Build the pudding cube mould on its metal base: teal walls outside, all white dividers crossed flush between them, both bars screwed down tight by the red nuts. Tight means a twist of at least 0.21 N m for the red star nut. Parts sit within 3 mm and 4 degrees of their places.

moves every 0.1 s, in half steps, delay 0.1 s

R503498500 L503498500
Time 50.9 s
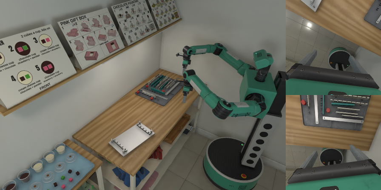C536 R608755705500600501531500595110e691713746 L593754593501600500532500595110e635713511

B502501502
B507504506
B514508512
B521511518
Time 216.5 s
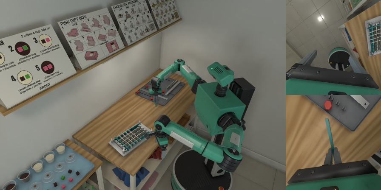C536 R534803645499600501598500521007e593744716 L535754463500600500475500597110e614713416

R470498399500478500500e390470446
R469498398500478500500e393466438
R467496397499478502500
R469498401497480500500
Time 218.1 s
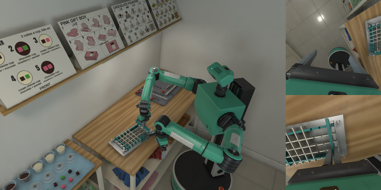C536 R510810568500600500571500571007e532736657 L535754463500600501475500597110e614713416

R502500501
hold
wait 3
R500498503
R502498504
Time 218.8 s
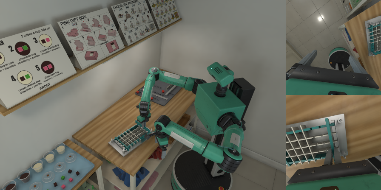C536 R510811568499600500571500571007e532736657 L535754463500600501475500597110e615713416

hold
hold
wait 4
R500506500500498500500
R498514499
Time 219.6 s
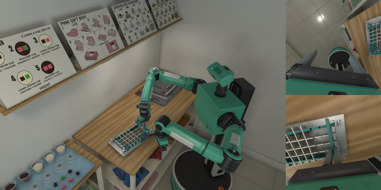C536 R510811568499600500571500571007e532736657 L535754463500600501475500597110e614713416

R500518500
R502518501
R502518501500500503500
R502518501
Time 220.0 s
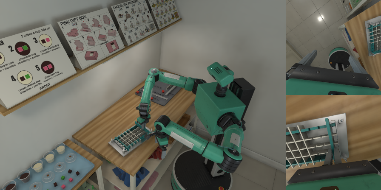C536 R510815568499600500570500571007e532738656 L535754463500600501475500597110e614713416

R502516501500500500500
R502514501
R502514501e498502496
R502514501
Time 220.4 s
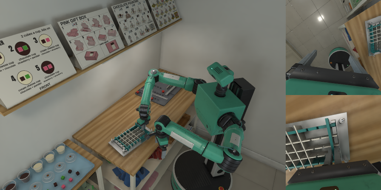C536 R510819568499600500570500571007e531740656 L535754463500600501475500597110e615713416

R502508501
R502506501
hold
hold
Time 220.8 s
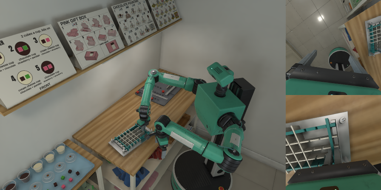C536 R510821568499600500570500571007e531741655 L535754463500600501475500597110e615713416

R502500501500500500512
hold
hold
hold
R503494500
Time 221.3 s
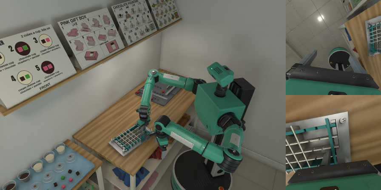C536 R510821568499600500570500571019e531741655 L535754463500600501475500597110e614713416

R503472500
R505446507
R513436531500508500500
R525440558500516500493
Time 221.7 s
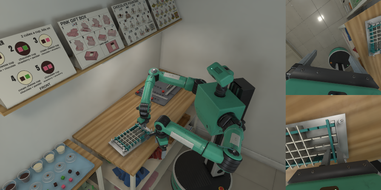C536 R510814569499600500571501571019e532738657 L535754463500600501475500597110e614713416

R535460581500520500500
R540480594500520500500
R541492599501522498500e555496588
R541496599501524498500
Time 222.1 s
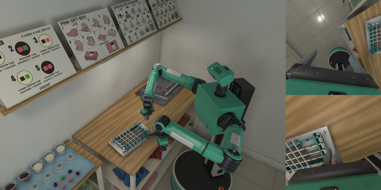C536 R518806588498600500580501559012e540735674 L535754463500600501475500597110e615713416

R541498596500522500500
R541500596500522500500
R542500598501522498500
R541498596501522498500
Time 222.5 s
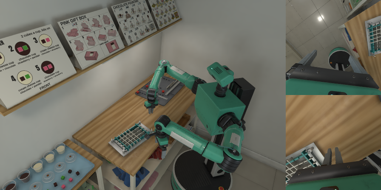C536 R526806609498600500590501544012e556736693 L535754463500600501475500597110e614713416

R541498596501524498500
R542498595500524500500
R540498594500522500500
R541498596501522498500
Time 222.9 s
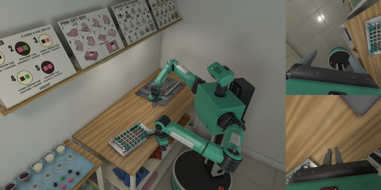C536 R534806631499600500596501528012e578741710 L535754463500600501475500597110e614713416

R541498596501522498500
R540498594500522500500
R540500594500522500500e612528520
R539500595501522498500e611534514
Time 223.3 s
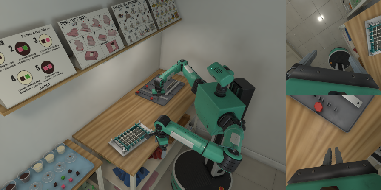C536 R543806652499600500599501511012e604747719 L535754463500600501475500597110e614713416

R539498595503522500500
R541498596502522501500
R541500596500522500500
R541498596501524498500e590520490
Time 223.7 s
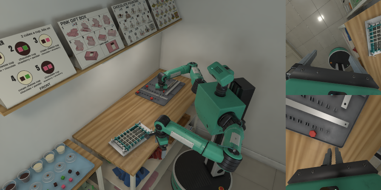C536 R551806674499600500600501494012e629754721 L535754463501600500475500597110e614713416

R539498595503522500500e578520485
R538498597502522501500e575516483
R539498595500522500500e565510483
R539498595501522498500e554508484
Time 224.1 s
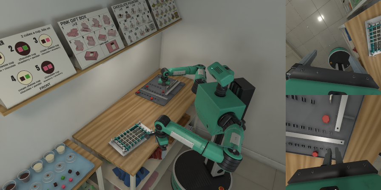C536 R560806696499600500597501477012e649758718 L535754463500600500475500597110e614713416

R541500596503524500500e549506483
R541500596503524500500e544506484
R539504595502522501500e534502486
R537510591500520500500e526498490
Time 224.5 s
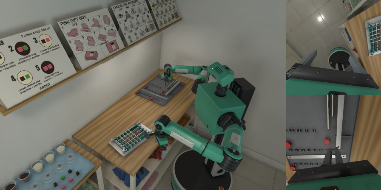C536 R568807717500600501592500460012e660760714 L535754463500600500475500597110e614713416

R536518583501520498500e519500492
R529522569503518500500e513506493
R523528554502514501500
R517526537502508501500
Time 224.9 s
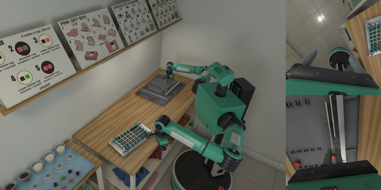C536 R575811735500600501585500447012e665761712 L535754463500600500475500597110e614713416

R511520519502504501500
R505512507
hold
hold
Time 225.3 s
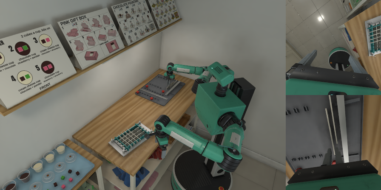C536 R577816739500600501583501445012e666761711 L535754463500600500475500597110e614713416

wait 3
R502498497
hold
R501498498500502500500
hold
